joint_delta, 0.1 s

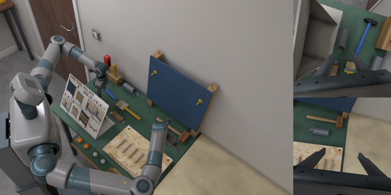R joints 86 34 -90 94 -110 77 32, 729 -164 1071, 34 4 -94, 48 -87 14, 128. L joints 73 73 -89 123 -104 85 13, 448 430 987, -4 8 -100, 60 80 5, 70. Torso joints 839. Base. Camera 287 -787 2423, 25 58 -78, 94 -33 6

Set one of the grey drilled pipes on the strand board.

L459497463477453488354500 B500500500
